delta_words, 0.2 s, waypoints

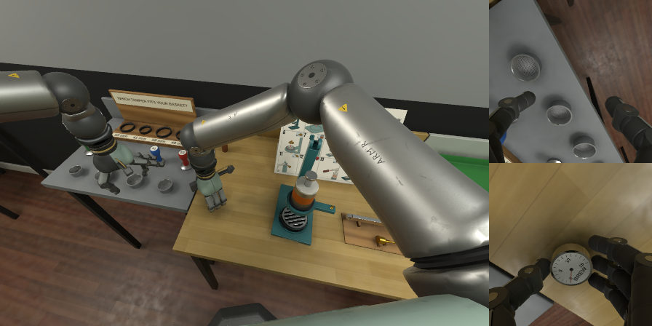R -118 610 374, 0 100 -1, 59 -1 -81, 40, tips 0 -29 145, 23 27 147, 0 29 147, -23 26 147. L -361 495 370, -1 100 3, -69 1 -73, 74, tips 0 47 145, 23 -102 129, 0 -45 146, -23 -101 131. Base. Camera 642, 0 74 67, 100 0 0

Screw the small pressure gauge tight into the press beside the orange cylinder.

R right 0 close 16t500514496i500494498m500491498r500494498 L right 0 open 1t500500500i500500499m500499500r500498498 B500500500
